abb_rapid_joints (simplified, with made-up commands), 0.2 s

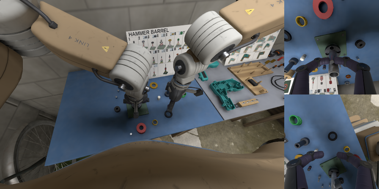R joints 117 18 -112 130 -65 11 44, 282 -161 119, 0 0 -100, -91 41 0, 30, tips 0 -27 130, 0 20 131. L joints 111 -16 -107 104 -70 0 117, 315 -5 92, 25 -1 -97, 4 100 0, 7, tips 0 13 129, 0 -11 130. Torso joints 522. Base. Head -6 57. Camera 88 -9 527, 53 -5 -84, -10 -99 0
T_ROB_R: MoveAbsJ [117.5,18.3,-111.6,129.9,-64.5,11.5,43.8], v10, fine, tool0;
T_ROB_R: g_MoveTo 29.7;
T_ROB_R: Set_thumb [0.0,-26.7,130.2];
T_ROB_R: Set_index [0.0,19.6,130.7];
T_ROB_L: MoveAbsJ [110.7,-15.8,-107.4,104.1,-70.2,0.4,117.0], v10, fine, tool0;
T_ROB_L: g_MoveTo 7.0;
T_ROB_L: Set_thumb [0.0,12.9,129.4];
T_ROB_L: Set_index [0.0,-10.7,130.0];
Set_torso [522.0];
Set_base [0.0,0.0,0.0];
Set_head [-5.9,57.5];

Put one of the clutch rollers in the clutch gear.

T_ROB_R: MoveAbsJ [117.3,18.2,-111.6,130.0,-64.5,11.2,44.0], v10, fine, tool0;
T_ROB_R: g_MoveTo 25.6;
T_ROB_R: Set_thumb [0.0,-23.0,130.4];
T_ROB_R: Set_index [0.0,19.2,130.7];
T_ROB_L: MoveAbsJ [104.4,-16.6,-109.7,101.9,-70.7,-4.9,115.7], v200, fine, tool0;
T_ROB_L: g_MoveTo 0.0;
T_ROB_L: Set_thumb [0.0,9.2,127.1];
T_ROB_L: Set_index [0.0,-3.0,126.0];
Set_torso [523.5];
